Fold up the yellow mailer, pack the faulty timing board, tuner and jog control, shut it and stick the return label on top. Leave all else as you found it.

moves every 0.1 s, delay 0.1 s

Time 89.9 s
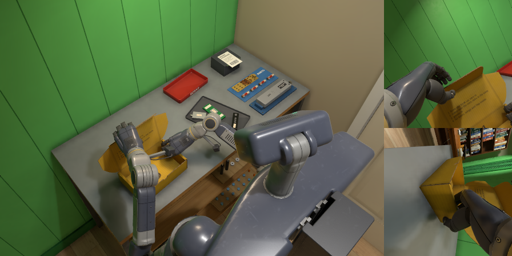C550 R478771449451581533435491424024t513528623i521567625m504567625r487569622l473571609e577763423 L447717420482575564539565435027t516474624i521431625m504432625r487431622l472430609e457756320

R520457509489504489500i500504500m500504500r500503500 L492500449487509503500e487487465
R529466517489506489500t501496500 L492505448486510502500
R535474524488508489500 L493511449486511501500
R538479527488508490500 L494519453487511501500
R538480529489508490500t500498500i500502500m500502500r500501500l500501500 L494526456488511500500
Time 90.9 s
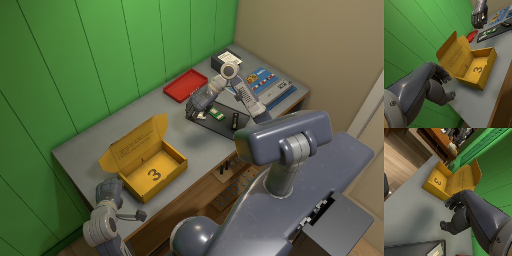C550 R511747475485599507420492441042t515519624i521575625m504575625r487576622l473578609e584740448 L441739370498595530506530405030t515476624i521430626m504431625r487429622l472428609e468759292

R520508545504497499500t500496500i500503500m500503500r500504500l500503500e507478513 L500506492
R519509545505496500500i500503500m500503500l500503500 L500501499499500500500
R520509545505496500500t501496500i500504500m500503500r500504500l500503500
R520508545505496500500m500503500r500503500l500503500
R518508542505496499500t500497500i500502500 L501499499
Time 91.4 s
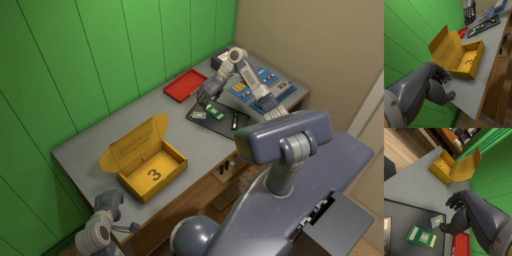C550 R523751500486598512424497435052t515513624i521581625m504580625r487581622l473583609e585728455 L440742366499597526502526403030t515476624i521430626m504431625r487429622l472428609e469759292

R511505525
R504501508m500501500
R501500499501500500500
R500499498
hold
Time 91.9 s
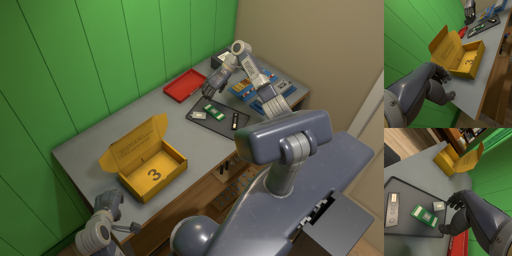C550 R527753509486598516426500433056t515511624i521582625m504582625r487582622l473585609e583723457 L440742366499597526502526403030t515476624i521430626m504431625r487429622l472428609e469759292

hold
L500499499
hold
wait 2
R503513496
R506527494
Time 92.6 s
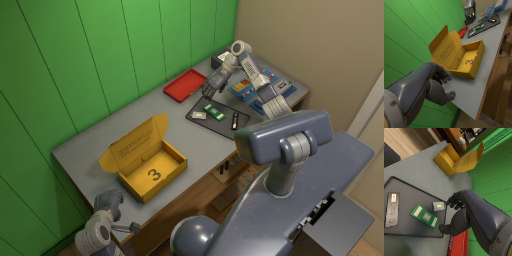C550 R527755509486598516426500433056t515511624i521582625m504582625r487582622l473585609e584724457 L440742366499597526502526403030t515476624i521430626m504431625r487429622l472428609e469759292

R507533493 L500500499
R506532493
R506532493
R506530493
R504525495e505510495
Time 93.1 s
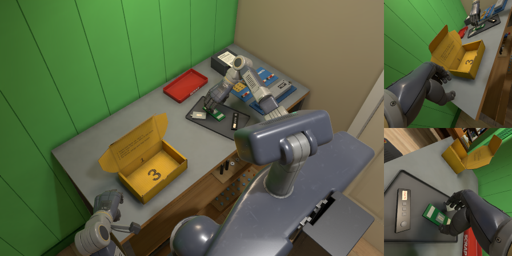C550 R530771506486598516426500433056t515511624i521582625m504582625r487582622l473585609e586733452 L440742366499597526502526403030t515476624i521430626m504431625r487429622l472428609e469759292

R502519497
R500516499 L501499499
R500513499
R500508499
hold
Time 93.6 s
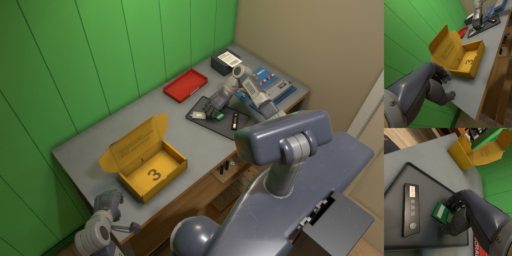C550 R530781505486598516426500433056t515511624i521582625m504582625r487582622l473585609e587737450 L440742366499597526502526403030t515476624i521430626m504431625r487429622l472428609e469759292

hold
Rt500505500i500496500m500496500r500496500l500496500
Rt500513500i500488500m500488500r500488500l500489500
Rm500488500r500488500l500489500
Rt500502500i500497500m500501500r500496500l500496500
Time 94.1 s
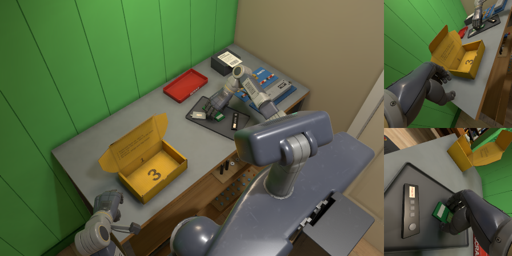C550 R530781505485598515426499433041t515520624i521577626m504574626r487572622l473575609e587737450 L440742366499597526502526403030t515476624i521430626m504431625r487429622l472428609e469759292

Rt500505499i500497499m500502499r501500500l500499500
Rm500501499r500501500
Rt501507499i500494500m500497500r500498500l500498500
Rt501507499i500492500
Rt501508499i500491500m500496500
Rt501509499i500490499m500496499r500499500l500499500
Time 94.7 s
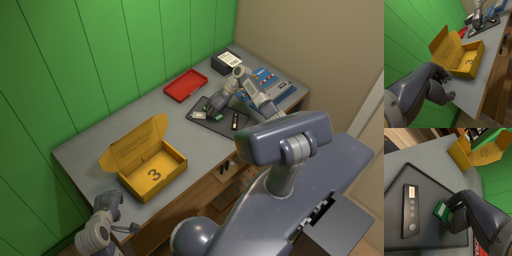C550 R530781505485598515426499433039t515522624i521576625m504575625r487570622l472571609e587737450 L440742366499597526502526403030t515476624i521430626m504431625r487429622l472428609e469759292

Rt501511498i500489498m500495499r500499500l500498500
Rt501513498i500488498m500495499r500498500
R502502501t501514497m500494499
R502497500t501515497i500488498
R502489500
R501473500t501516496i500488498
R501463499
R501473498t501508498i500494499m500496499r500501500l500501500
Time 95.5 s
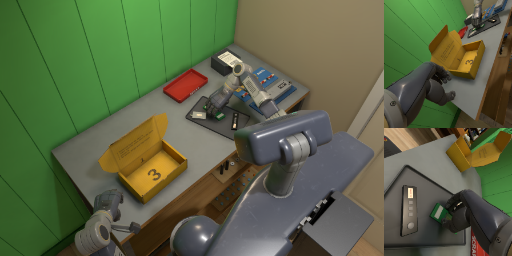C550 R530773505486598516426500433018t516535621i521565624m504570624r487568622l473571609e588735452 L440742366499597526502526403030t515476624i521430626m504431625r487429622l472428609e469759292

Rt499488504i500505502m500500501
hold
R500500500
hold
Rt500499500
